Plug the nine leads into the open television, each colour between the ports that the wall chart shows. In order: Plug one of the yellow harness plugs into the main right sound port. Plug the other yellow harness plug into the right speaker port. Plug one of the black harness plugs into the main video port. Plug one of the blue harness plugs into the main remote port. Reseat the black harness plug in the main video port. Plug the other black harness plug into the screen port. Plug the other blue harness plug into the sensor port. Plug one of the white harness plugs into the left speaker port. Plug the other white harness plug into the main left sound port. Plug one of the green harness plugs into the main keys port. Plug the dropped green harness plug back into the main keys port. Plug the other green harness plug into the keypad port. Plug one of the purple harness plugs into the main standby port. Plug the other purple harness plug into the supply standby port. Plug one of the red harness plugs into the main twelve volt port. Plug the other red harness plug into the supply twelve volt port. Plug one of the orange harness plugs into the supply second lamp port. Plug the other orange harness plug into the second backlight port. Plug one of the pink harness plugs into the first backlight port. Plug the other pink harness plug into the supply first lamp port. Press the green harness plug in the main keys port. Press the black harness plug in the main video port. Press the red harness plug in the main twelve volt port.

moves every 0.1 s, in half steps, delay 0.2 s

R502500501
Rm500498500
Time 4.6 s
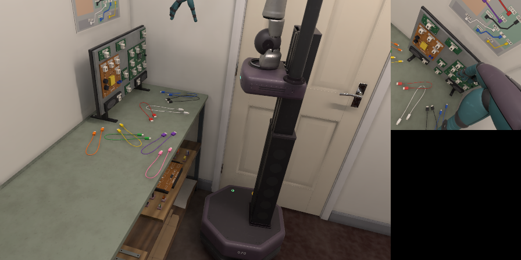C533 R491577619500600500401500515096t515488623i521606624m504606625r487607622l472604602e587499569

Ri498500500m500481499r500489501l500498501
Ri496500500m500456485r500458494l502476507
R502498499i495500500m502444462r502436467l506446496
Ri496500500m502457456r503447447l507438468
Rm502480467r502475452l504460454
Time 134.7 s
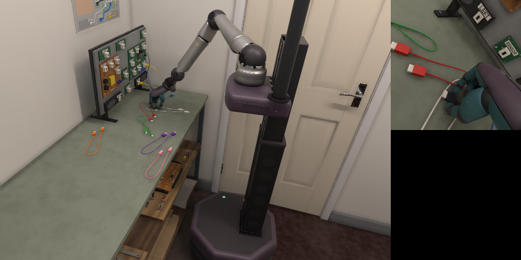C533 R456704622496600506401497490010t515529624i515564626m506544574r490541566l479539560e533579629

Rt500506500i500494500
Rt500502500i500499500
Rt500507498i501495498l500500499
Rt501511496i502491496m500500497r500500497l501500498
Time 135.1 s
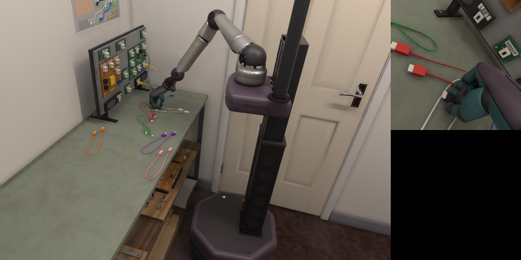C533 R456703622497600507400497490008t515529625i515559626m506544574r490541566l479539560e533579629

Rt501514496i502488496l501500497
Rm500500497r500500497
Ri501490497m500500497r500500497l501500497
Rm500500497r500500497
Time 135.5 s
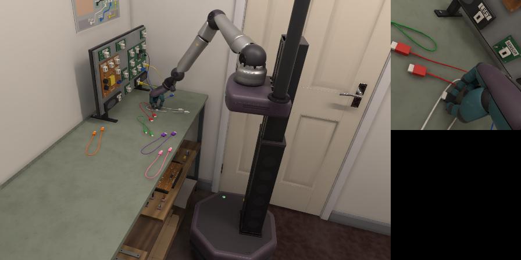C533 R456704622497600507400498490006t515529624i516558625m506544572r490541563l479539557e533579629

Rt501514496m500500497l501500498
R502496499m500500497r500500497l500500498
R502484499
R505472490502498499500m500500497r500501497l500501498
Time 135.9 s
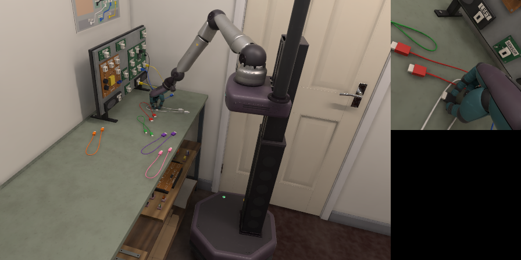C533 R456704622497600507400498490006t515529624i516558625m506544568r490540560l480539555e533579629

R514464471501494498500
R526464455504484493500m500500497
R534466446505474488500m500500497r499501499l500501499
R537470449506464484500
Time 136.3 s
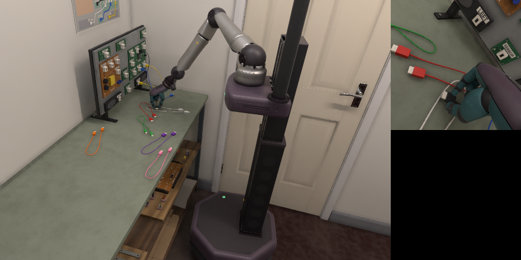C533 R457700620497600507401498489006t515530624i516558625m506544565r491541557l479540552e532573627

R535474458505460482500
R533480471503456482500m500501499r500501499l500501499
R531484485501456483500
R530490497500454485500
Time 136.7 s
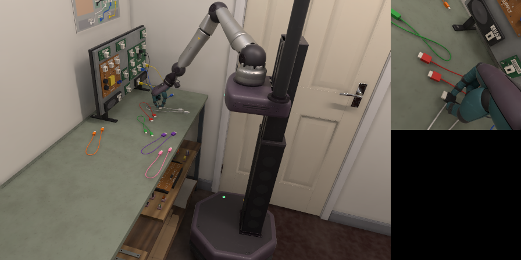C533 R463695612504599510405507470006t515530624i516558625m506544563r490542557l479541552e536569627

R529494508498454488500
R528498517497454490500
R526500524496454493500
R526502532494454493500
